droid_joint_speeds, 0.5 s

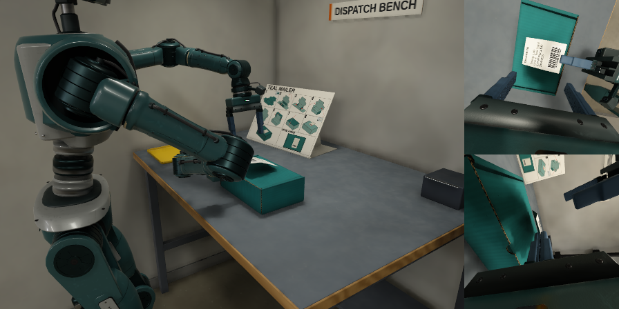R joints 59 13 -112 103 -30 -90 18, 467 33 134, 98 17 -14, 13 3 99, 0. L joints 96 31 -103 89 100 -69 -26, 509 96 204, 3 -20 -98, -99 -16 0, 97. Torso joints 479. Base. Camera 69 -932 519, 33 88 -33, 93 -36 -3

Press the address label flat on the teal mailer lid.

[-0.02, 0.03, 0.07, 0.05, 0.28, 0.10, -0.08, 1.00, -0.14, -0.47, -0.09, -0.51, -0.08, -0.11, -0.02, 0.69, -0.001, 0.000, 0.000, 0.000]
